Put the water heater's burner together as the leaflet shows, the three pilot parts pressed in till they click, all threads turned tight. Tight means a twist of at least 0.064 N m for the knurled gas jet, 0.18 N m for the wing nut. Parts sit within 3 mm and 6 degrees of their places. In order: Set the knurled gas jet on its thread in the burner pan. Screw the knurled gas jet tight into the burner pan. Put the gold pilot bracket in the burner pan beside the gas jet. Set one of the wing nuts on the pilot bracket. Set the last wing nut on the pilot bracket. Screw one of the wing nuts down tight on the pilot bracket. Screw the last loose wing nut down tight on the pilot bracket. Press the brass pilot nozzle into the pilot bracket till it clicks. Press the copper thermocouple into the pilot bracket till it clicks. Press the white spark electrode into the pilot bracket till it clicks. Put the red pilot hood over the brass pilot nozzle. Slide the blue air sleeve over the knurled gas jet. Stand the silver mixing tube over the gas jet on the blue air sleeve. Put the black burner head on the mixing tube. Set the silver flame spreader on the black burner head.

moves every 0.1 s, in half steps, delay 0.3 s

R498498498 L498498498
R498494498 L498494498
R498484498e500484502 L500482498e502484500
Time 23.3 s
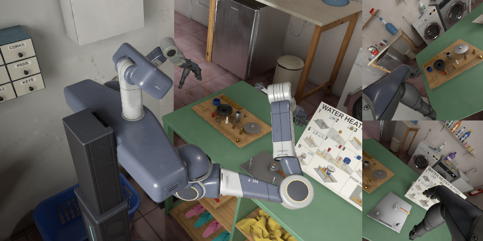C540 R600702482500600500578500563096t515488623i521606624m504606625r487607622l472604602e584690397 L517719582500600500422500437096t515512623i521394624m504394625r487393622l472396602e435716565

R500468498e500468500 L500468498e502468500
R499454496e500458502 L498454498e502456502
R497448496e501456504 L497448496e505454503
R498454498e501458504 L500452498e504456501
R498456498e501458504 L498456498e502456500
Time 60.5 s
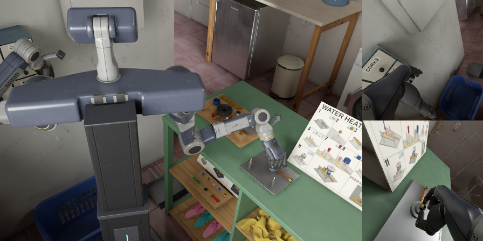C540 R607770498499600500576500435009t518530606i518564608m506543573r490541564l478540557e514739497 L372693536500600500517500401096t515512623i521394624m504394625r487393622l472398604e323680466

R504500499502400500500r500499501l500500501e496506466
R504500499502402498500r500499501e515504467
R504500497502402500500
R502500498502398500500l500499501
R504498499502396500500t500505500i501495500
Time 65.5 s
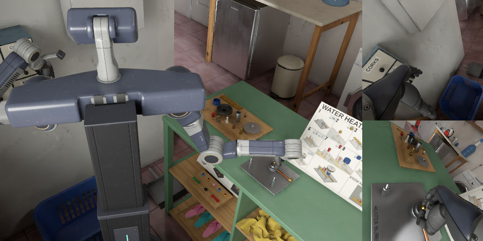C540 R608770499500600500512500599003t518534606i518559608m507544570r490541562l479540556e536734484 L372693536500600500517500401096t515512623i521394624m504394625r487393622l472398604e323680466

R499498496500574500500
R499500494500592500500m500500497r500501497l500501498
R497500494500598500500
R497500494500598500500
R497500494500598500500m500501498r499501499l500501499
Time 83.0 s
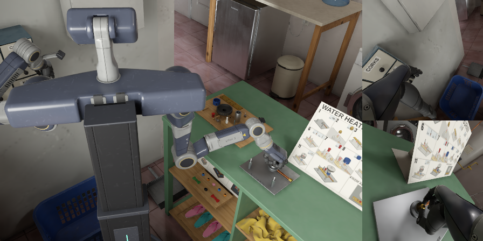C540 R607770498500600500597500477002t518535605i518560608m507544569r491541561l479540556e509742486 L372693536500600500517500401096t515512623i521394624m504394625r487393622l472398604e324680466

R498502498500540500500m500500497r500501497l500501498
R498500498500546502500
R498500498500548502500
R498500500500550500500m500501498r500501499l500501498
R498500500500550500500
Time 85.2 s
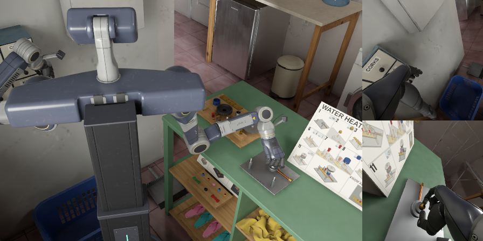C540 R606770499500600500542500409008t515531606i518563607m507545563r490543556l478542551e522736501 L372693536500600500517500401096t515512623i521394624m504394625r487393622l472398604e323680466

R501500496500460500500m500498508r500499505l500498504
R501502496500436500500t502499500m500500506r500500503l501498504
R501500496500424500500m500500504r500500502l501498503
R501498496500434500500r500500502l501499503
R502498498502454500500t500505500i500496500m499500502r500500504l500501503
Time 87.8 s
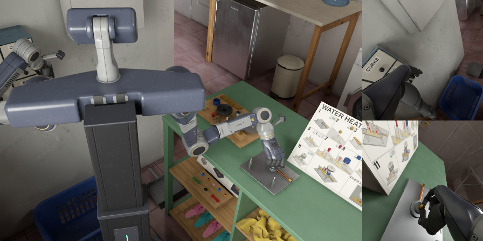C540 R606770498500600500546500411001t514536605i518559608m507544563r490541557l478541552e520738498 L372693536500600500517500401096t515512623i521394624m504394625r487393622l472398604e324680466

Rt505511494i503488493r500501500
Rt502503498i501496498r500501500
Rt499499500i499501500r500499500
Rt498497500i498502500r500499500
Rt499496502i499504500
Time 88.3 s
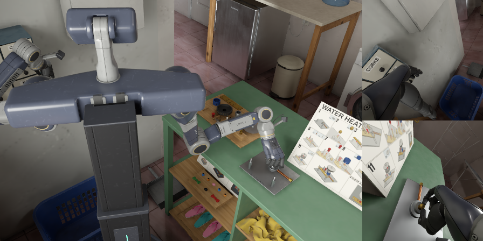C540 R606770498500600500541500409001t516536605i520559608m506545563r490542556l478542551e522737500 L371693536500600500517500401096t515512623i521394624m504394625r487393622l472398604e323680466

Rt500495502i499504500m500500501l500500501
R500498498t501494500i498506499m500499505r500498503l500499501
Rt502495500m500498507r500499506l501498505
Rt503497500i500502500m500498508l500499503
Rt502498500m500500506r500500503l501498505
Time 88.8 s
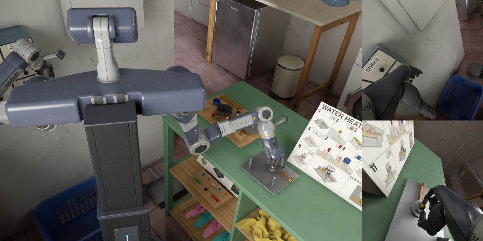C540 R606770499500600500542500409009t514530607i517565608m506545564r490541557l478542552e522737500 L372693536500600500517500401096t515512623i521394624m504394625r487393622l472398604e323680466

R500496498m500501504r500500502l500499504
R500484498r500500502
R498470502r500500502
R496454515m500500501r500500502l501500501
R491448532500496500500t500495500i499505500r500500502l501500501
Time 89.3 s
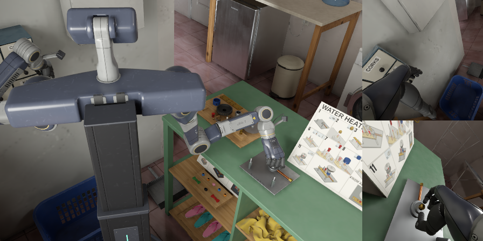C540 R606770499500600500542500409013t517527606i517567608m506544573r490540563l478539558e522737500 L372693536500600500517500401096t515512623i521394624m504394625r487393622l472398604e323680466

R484452560500486500500t500492501i499507500
R477462583500478500500t500493500
R477474591500470500500
R475482595500464502500
R475486595500458502500
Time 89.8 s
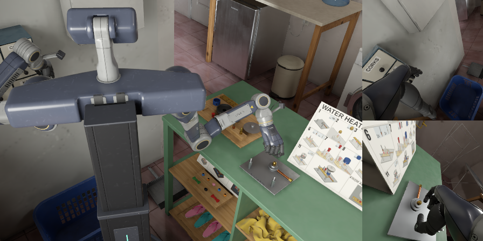C540 R604758509500600500548500412022t517521607i517572608m506544574r490540566l479539559e523735504 L372693536500600500517500401096t515512623i521394624m504394625r487393622l472398604e323680466

R475490595500452500500
R473494596502448500500
R473496596502446500500
R475498595502444502500
R476500597500442502500
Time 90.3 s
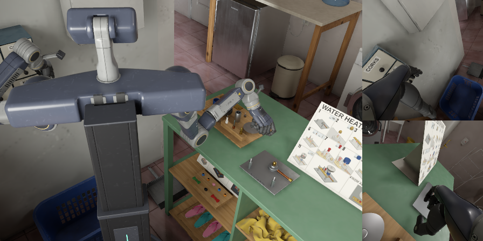C540 R596754538500600500581500441025t517519606i516574608m506544574r490540566l479539559e519734508 L372693536500600500517500401096t515512623i521394624m504394625r487393622l472398604e323680466

R474500598500440500500
R474502598502440500500
R475504595502442500500
R475506595502444500500
R475508595502448502500
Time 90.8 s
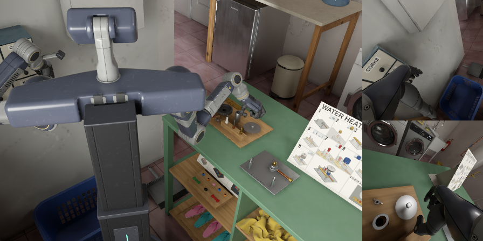C540 R589754566500600499600500492025t517519606i516574608m506544574r490540566l479539559e517733511 L372693536500600500517500401096t515512623i521394624m504394625r487393622l472398604e323680466

R475510595502450502500
R475512595502454500500
R475516595502458500500
R477520593502464500500
R478522589502472500500
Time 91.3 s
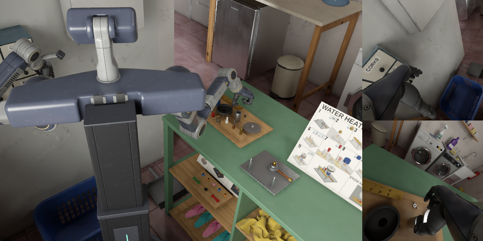C540 R582757592500600499592501540025t517519606i516574608m506544574r490540566l479539559e519729518 L372693536500600500517500401096t515512623i521394624m504394625r487393622l472398604e323680466

R480526576502482500500
R486528559502492502500
R490528536502498502500
R495522517502500500500
R499512504
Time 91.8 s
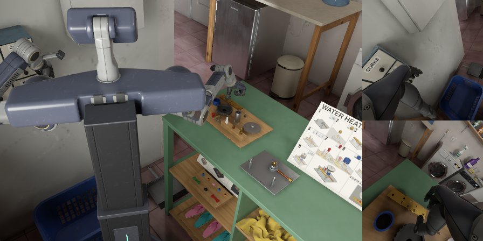C540 R576764615499600499580501560025t517519606i516574608m506544574r490540566l479539559e522719528 L372693536500600500517500401096t515512623i521394624m504394625r487393622l472398604e323680466

R500502500
hold
hold
R508512497502500500500
R512528498
R510536498
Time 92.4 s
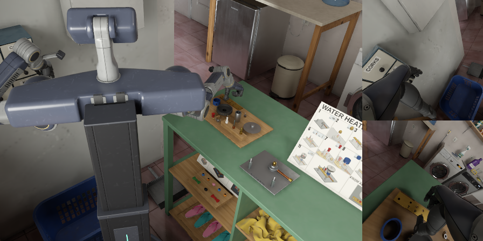C540 R575767618499600499580501560025t517519606i516574608m506544574r490540566l479539559e522717530 L372693536500600500517500401096t515512623i521394624m504394625r487393622l472398604e323680466

R504534497
R501526496
R499516496
R500506498
R500502498502500500500
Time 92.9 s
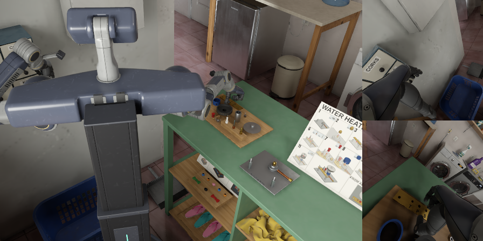C540 R577775618499600500580500560025t517519606i516574608m506544574r490540566l479539559e524717530 L372693536500600500517500401096t515512623i521394624m504394625r487393622l472398604e323680466

Ri500501500
hold
Rt500504500i500496500
hold
Rt500504500i500495500
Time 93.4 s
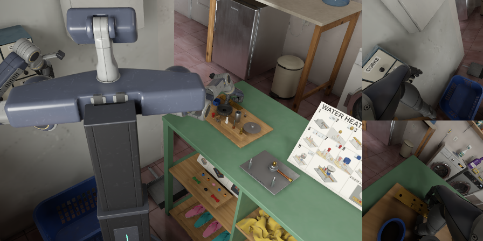C540 R577776618500600501580499560025t517519606i517574607m506544574r490540566l479539559e524717529 L371693536500600500517500401096t515512623i521394624m504394625r487393622l472398604e323680466

Ri501495500
Rt500503500
Ri500501500
R500504498t500501499i500498499
Rt500502499i500497499m500500498r500500498l500500498
R500504498i500495499m500500497r500500497
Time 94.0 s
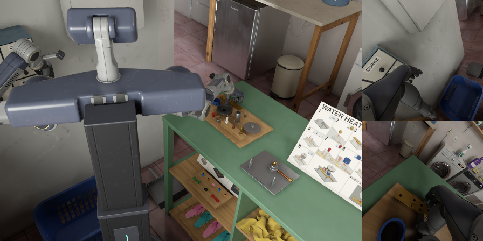C540 R577776618500600501580500560018t517523606i517569607m506544574r490540566l479539559e524717529 L372693536500600500517500401096t515512623i521394624m504394625r487393622l472398604e323680466

R500506498t500503500m500500497l500500498
Rt500503499m500500497r500501498l500501498
hold
Rt501504499i501494499m500500497r500501498l500501498
R499508496
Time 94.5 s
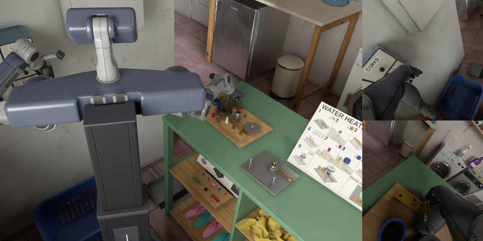C540 R577776618500600501580499560017t517524606i517569607m506544570r490541562l479540557e524716530 L371693536500600500517500401096t515512623i521394624m504394625r487393622l472398604e323680466

Rt500506498i501493498m500500497r500500497l500500498
hold
Rt500507498i501491497m500500498r499501498l500500498
hold
Rt501508498i502490497m500501498r500501498l500501498
Rt501509497
Rt501510497i502489496m500501498
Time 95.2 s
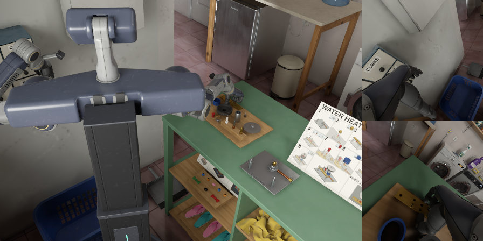C540 R577776618500600501580499560017t517524606i517569607m507544566r490542558l478541553e524717530 L371693536500600500517500401096t515512623i521394624m504394625r487393622l472398604e323680466

R500500498502500502500
R500502498507500507500r499501499l500500499
R501506496516500511500
R503504495523500518500
R505502495528500524500
R506500497533500525500
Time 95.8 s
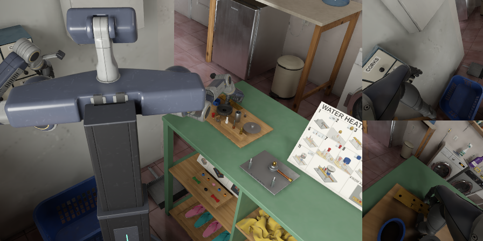C540 R577776618497600505580500560018t517524607i517569607m507545564r490543557l478541552e524718529 L371693536500600500517500401096t515512623i521394624m504394625r487393622l472398604e324680466

R508496499532500523500
R510492500530500521500
R510488500528500520500
R508482501520500513500
R506480499513502508500
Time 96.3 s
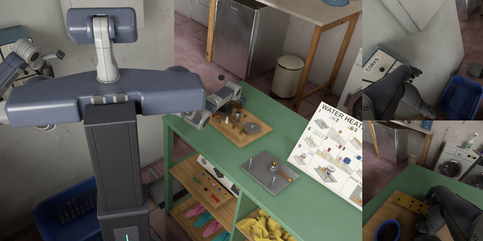C540 R577776619476592531580500560018t517524607i517568608m507545564r489543556l478541551e524723523 L372693536500600500517500401096t515512623i521394624m504394625r487393622l472398604e323680466

R504476497
R501472494502500502500
R500460486
R501452471
R506448448
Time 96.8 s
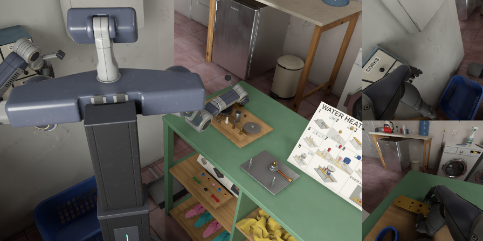C540 R579770619468584543580500560018t517524607i517568608m507545564r489543556l478541551e524725521 L372693536500600500517500401096t515512623i521394624m504394625r487393622l472398604e323680466

R508450428
R509456411
R512462401
R513470396
R513478394
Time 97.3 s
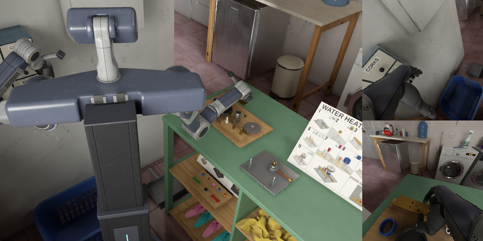C540 R580759607469584543580499560018t517524607i517568608m507545564r489543556l478541551e521730515 L372693536500600500517500401096t515512623i521394624m504394625r487393622l472398604e323680466

R512484392
R512486392500496500500
R512488392
R512490392498498502500
R512492392
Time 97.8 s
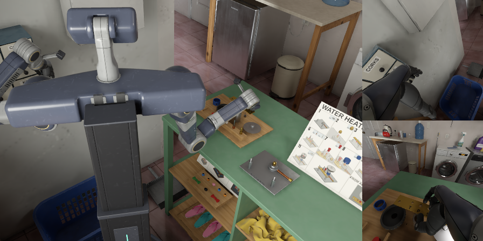C540 R583752576469584543580499560018t517524607i517568608m507545564r489543556l478541551e517738501 L372693536500600500517500401096t515512623i521394624m504394625r487393622l472398604e323680466

R512494392
R512498392
R512500392500498500500
R514500392
R512502390
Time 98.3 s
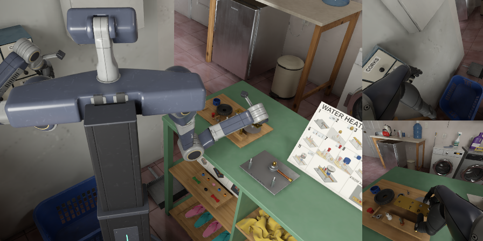C540 R586750550468585543580500561018t517524607i517568608m507545564r489543556l478541551e516740494 L372693536500600500517500401096t515512623i521394624m504394625r487393622l472398604e323680466

R512504392
R513504394
R513508394500498502500
R513510394
R511512399
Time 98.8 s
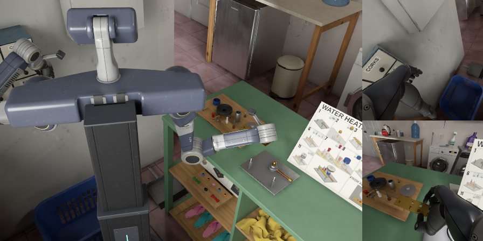C540 R590751521468585542579499561018t517524607i517568608m507545564r489543556l478541551e517740490 L372693536500600500517500401096t515512623i521394624m504394625r487393622l472398604e323680466

R510514403
R509516419
R507518436
R505518455
R502516473
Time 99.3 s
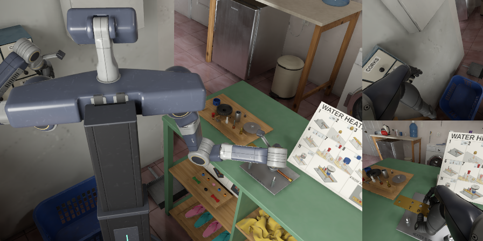C540 R593755492467584543579500562018t517524607i517568608m507545564r489543556l478541551e528738485 L372693536500600500517500401096t515512623i521394624m504394625r487393622l472398604e323680466

R502508488
R501502496
R500498498498500498500
hold
hold
